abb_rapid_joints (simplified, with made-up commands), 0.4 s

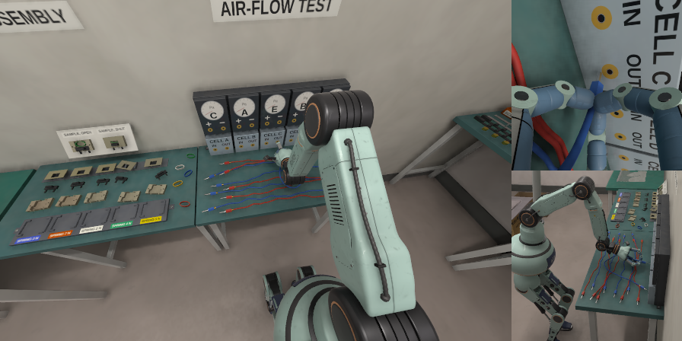R joints 2 47 115 3 -59 39, 624 -31 46, 93 -7 -37, 24 -66 72, 3, tips 0 -11 133, 5 2 131, -10 6 133. Torso joints 254. Base. Head -10 54. Camera 46 197 693, 58 -10 -81, -17 -98 0
MoveAbsJ [1.8,47.1,115.1,2.5,-59.3,39.5], v10, fine, tool0;
g_MoveTo 2.7;
Set_thumb [0.0,-11.2,133.3];
Set_index [5.0,2.5,130.8];
Set_middle [-9.8,5.6,133.5];
Set_torso [254.0];
Set_base [0.0,0.0,0.0];
Set_head [-10.0,54.0];

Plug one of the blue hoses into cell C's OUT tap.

MoveAbsJ [0.2,42.1,115.5,9.4,-45.8,37.4], v80, fine, tool0;
g_MoveTo 0.0;
Set_thumb [0.0,-5.0,128.5];
Set_index [-1.0,-0.6,126.9];
Set_middle [-0.8,0.6,127.4];
Set_head [-10.1,53.9];
